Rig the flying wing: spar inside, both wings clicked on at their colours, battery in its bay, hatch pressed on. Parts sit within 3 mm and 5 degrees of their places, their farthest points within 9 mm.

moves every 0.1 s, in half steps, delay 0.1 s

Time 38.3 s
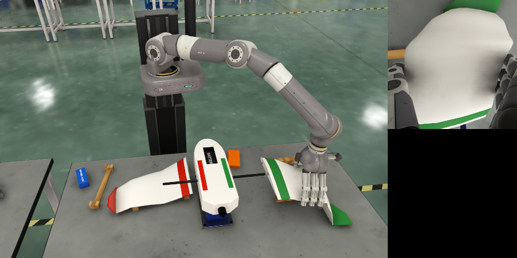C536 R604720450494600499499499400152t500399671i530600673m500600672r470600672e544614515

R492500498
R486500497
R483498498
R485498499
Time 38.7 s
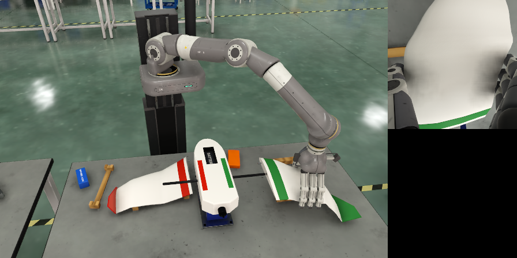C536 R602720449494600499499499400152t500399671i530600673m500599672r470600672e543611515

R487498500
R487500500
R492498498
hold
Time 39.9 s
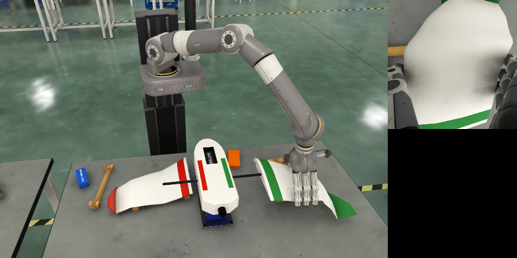C536 R598718450513599502501502400152t500399671i530600673m500599672r470600672e535595511

R460494499505500487500e465458484
R445498498502498496500
R437500496500498500500
R437500496500498500500r500484507
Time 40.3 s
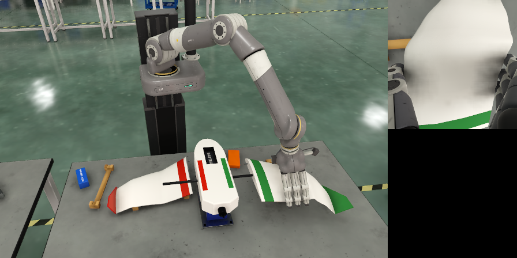C536 R589717449519598504503503400152t500399671i530600673m500599672r470600672e530588509

R437500496
R441500496501498503500
R460502499501498512500
R481506501499498520500
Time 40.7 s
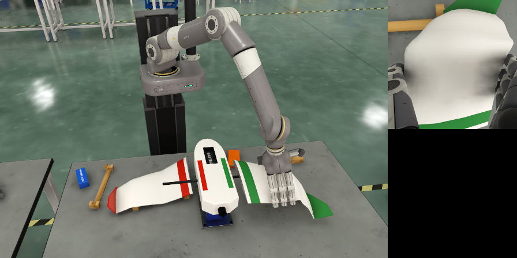C536 R575717448516599504503504400152t500399671i530600672m500600672r470601672e524582507

R495506504496498521500
R498502504496498516500
R495500504499498506500
R494500503501498498500
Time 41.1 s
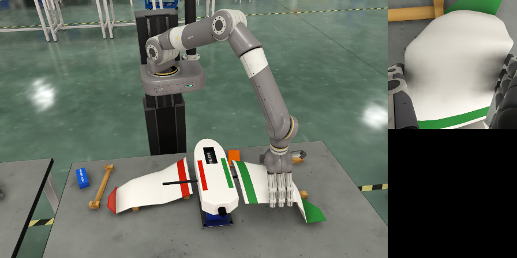C536 R575717448506600502503502400152t500400671i530601672m500600672r470600672e529585510

R494500503500498496500t500515507i500492504m500491505r500483507
hold
hold
hold
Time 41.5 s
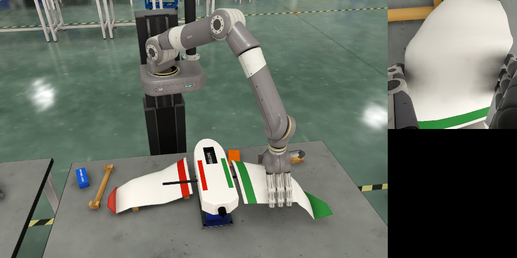C536 R574717447508600503503502400152t500399671i530600672m500600673r470600672e528584509

R491502504
R483502502502496501500
R478502502
R480502503
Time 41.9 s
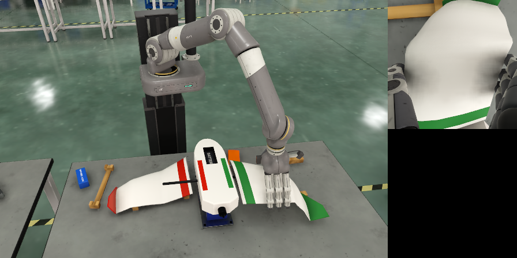C536 R572717447508600504503503400152t500400671i530600672m500600673r470600672e527583509

R481500501
R483500502
hold
R491502504
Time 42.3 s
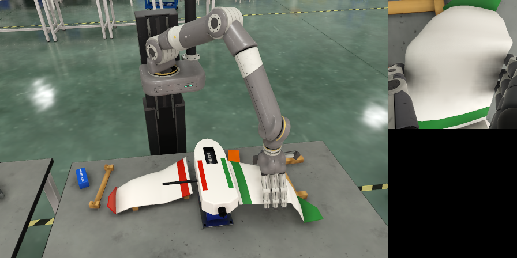C536 R569717447508600503503503400152t500400671i530601672m500601673r470600672e526582508

hold
hold
R487502502499494502500t500521509i500488505m500487505r500479508
R481502501500492504500t500522509i500487505m500486505
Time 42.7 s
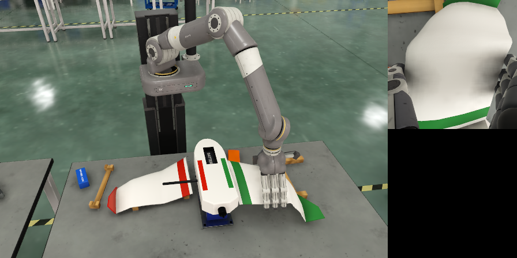C536 R569717447508600503503503400152t500400671i530600672m500601672r470600672e526582508

R475502501500490504500t500523509r500478508
R475504500500490504500m500486506r500479508
R469504500500488504500t500527510i500487506r500486506
R465504498500488504500
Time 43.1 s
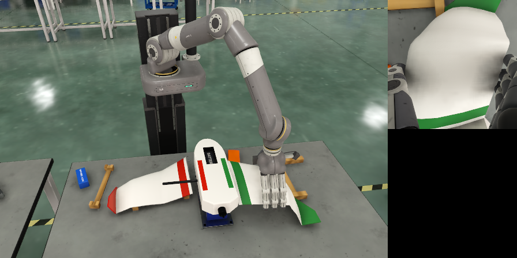C536 R568717447506600503505503400152t500400672i530601672m500601672r470600673e526582508

hold
R471506496498494504500
R479506496498498504500
R488506496499502502500
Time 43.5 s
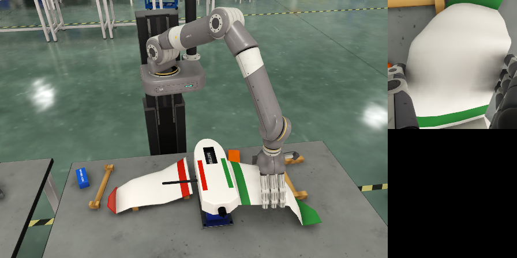C536 R568717446504600504504504400152t500400672i530602672m500602672r470601672e527583508

R490506497
hold
hold
R493506496499502502500t500513506i500493503m500493503r500493503
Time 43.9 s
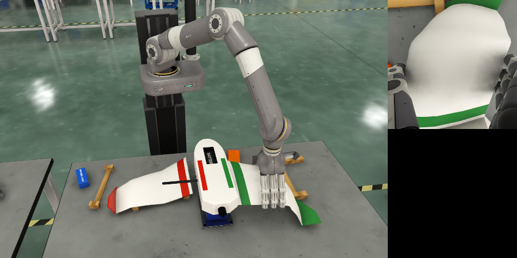C536 R568717446505600504504503400152t500400672i530602672m500601672r470601672e527583508

R498504495499504502500t500501500i500500501m500500501r500500501
R503504495t500499499i500502499m500502499r500502499
R506504497t500498499i500503498m500503498r500503498
Rt500498499i500504497m500504497r500503497
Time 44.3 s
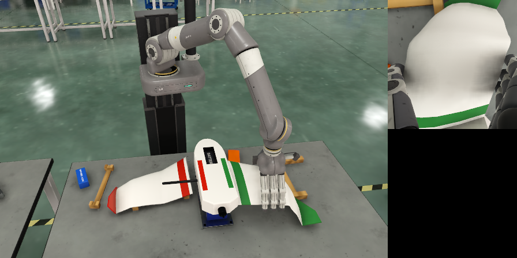C536 R568717446504600503502503400152t500397669i530603671m500603671r470602672e527584509

R504500497t500493495i500507494m500507494r500507494
Rt500484486i500513490m500513490r500514490
Ri500511492m500511493
Rt500490492r500508495
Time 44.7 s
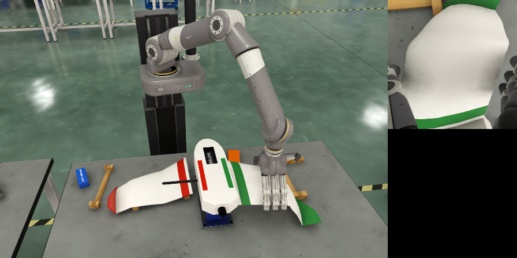C536 R569717446504600503502503400152t500385660i530614663m500615662r470614663e528584509

Rt500496497
R498496499
R498480499
R497460501t500506505i500495502m500496501r500496502
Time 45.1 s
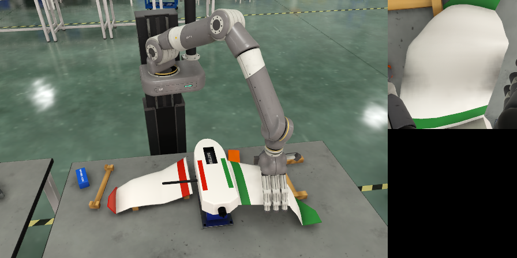C536 R569716445504600503502503400152t500381657i530617661m500617661r470617661e527583509

R494434503i500495503m500495502r500495502
R485420508i500495502
R456432520498500499500i500499501m500501500r500501500
R425454531495498497500t500507505i500496503m500498502r500498502
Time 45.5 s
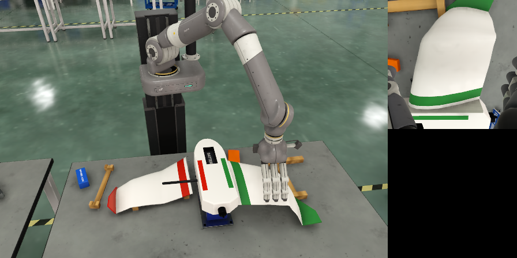C536 R564701448505600502502502400152t500387661i530611664m500613663r470613663e522571514

R407470535493496496500t500501501i500499501m500499501r500498501
R404480538493494496500t500505503i500497502m500496502r500495502
R404488538494494499500t500498498i500501499m500499500r500499500
R405494536494496499500
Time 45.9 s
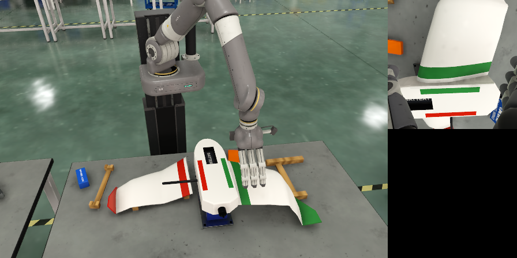C536 R543696456508600496506495400152t500390664i530609665m500610665r470610665e509555521

R403496535494496499500
R402498537495496502500t500498499
R402502537495494502500
R403506535496494503500
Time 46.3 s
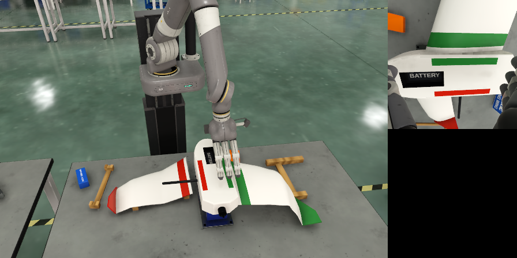C536 R521695464509599491510490401152t500387662i530611664m500611664r470610664e496546524

R403508535496496503500
R404510533498496504500
R404512533499494506500
R403516531499494506500
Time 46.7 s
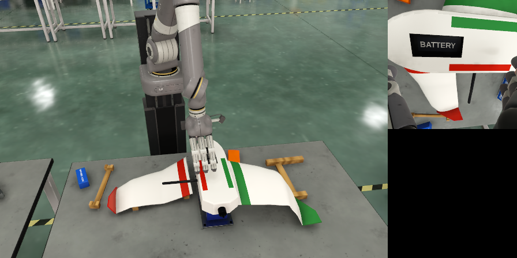C536 R500697471507599488514488402152t500387662i530611664m500611664r470610664e485542525

R404522529502496505500
R405524527503496506500
R407530524505494507500
R408538520506494505500
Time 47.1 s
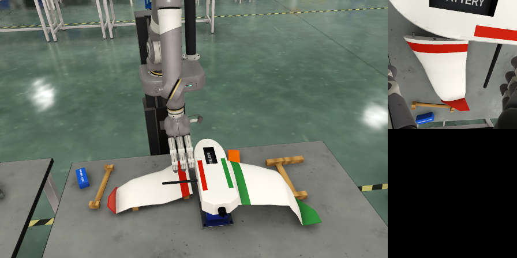C536 R478703478503599490519490402152t500387662i530611664m500611664r470610664e475542521

R413550511509494505500
R420560501509494505500
R443570484509494505500
R467572472508494502500
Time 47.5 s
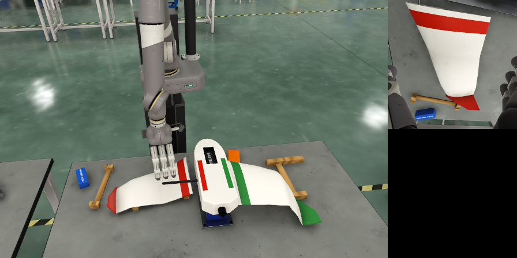C536 R462714479501600496524496403152t500387662i530611664m500611664r470610664e466548511

R489558469506498501500
R501538476
R505518487499500502500
hold
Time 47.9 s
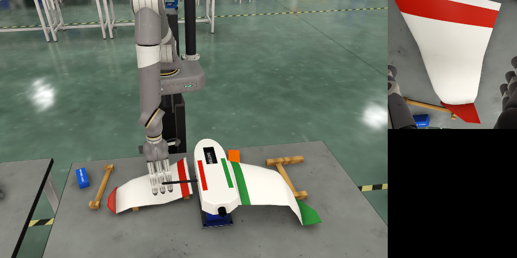C536 R460726473500600501525500403152t500387662i530611664m500611664r470610664e464560497

hold
hold
R500518500
R502540501
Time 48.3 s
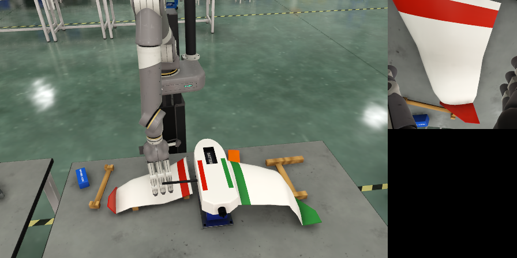C536 R460726473500600500525500403152t500387662i530611664m500611664r470610664e465561497

R500560500
R500570500
R500566500
R500552500
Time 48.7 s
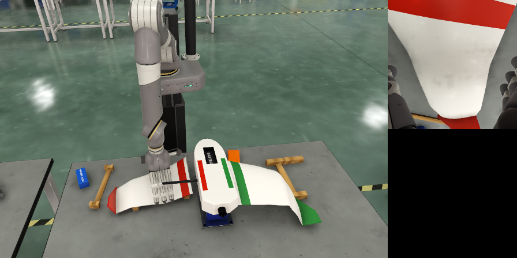C536 R460740473500600500525501403152t500387662i530611664m500611664r470610664e463571488

R500538500
R500528500
R500516500
hold
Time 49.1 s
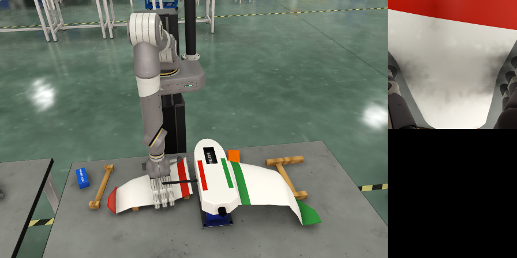C536 R460748473500600500525500403152t500387662i530611664m500611664r470610664e461581482

hold
Rt500504503i500496503m500495504r500496503
Rt500511509i500488509m500487510r500489509
Rt500511509i500488509m500487510r500489509
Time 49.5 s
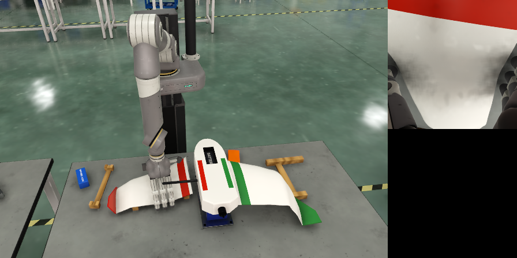C536 R460748473500600500525500403152t500390664i530607667m500607668r470607667e461580482

Rt500512509i500488509m500486509r500488509
Rt500515508i500487507m500492504r500486507
Rt500508504i500498501m500495502r500496501
Rt500513506i500496501m500493503r500495502
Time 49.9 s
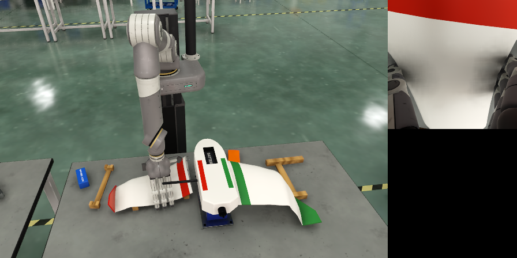C536 R460748473500600500525500403152t500396669i530600673m500599673r470600673e461580483

Rt500519509i500492503m500490505r500491504
Rt500519509i500490504m500488505r500489505
hold
hold
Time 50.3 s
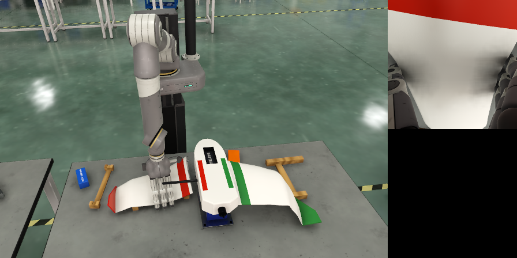C536 R460748473500600500525500403152t500397670i530600672m500599673r470600673e461580483

R500486500
R499468502
R498458504
R500452504
